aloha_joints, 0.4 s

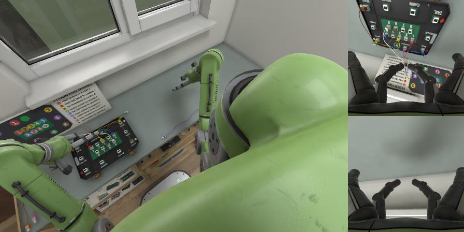R joints 39 -13 46 96 60 -128 -66, 473 -436 150, 49 -9 -87, 18 98 0, 126, tips 18 -98 131, 18 103 128, -18 21 146, -18 -21 147. L joints 5 -34 68 99 71 -144 -25, 454 172 185, 38 -19 -90, -4 97 -22, 126, tips 18 98 131, 18 -104 128, -18 -12 146, -18 12 145. Torso joints 640. Base. Camera 85 -40 730, 39 -29 -87, -60 -80 0
[0.079, -0.586, 1.186, 1.733, 1.232, -2.516, -0.436, 1.00, 0.018, 0.098, 0.131, 0.018, -0.104, 0.128, -0.018, -0.012, 0.146, -0.018, 0.012, 0.145, 0.678, -0.223, 0.808, 1.675, 1.050, -2.236, -1.158, 1.00, 0.018, -0.098, 0.131, 0.018, 0.103, 0.128, -0.018, 0.021, 0.146, -0.018, -0.021, 0.147, 0.640, 0.000, 0.000, 0.000]

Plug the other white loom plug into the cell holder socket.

[0.124, -0.489, 0.758, 1.972, 0.851, -2.206, -0.901, 1.00, 0.018, 0.098, 0.131, 0.018, -0.104, 0.128, -0.019, -0.003, 0.143, -0.018, 0.004, 0.143, 0.678, -0.223, 0.808, 1.675, 1.049, -2.235, -1.158, 1.00, 0.018, -0.099, 0.131, 0.018, 0.103, 0.128, -0.018, 0.021, 0.146, -0.018, -0.022, 0.147, 0.641, 0.000, 0.000, 0.000]
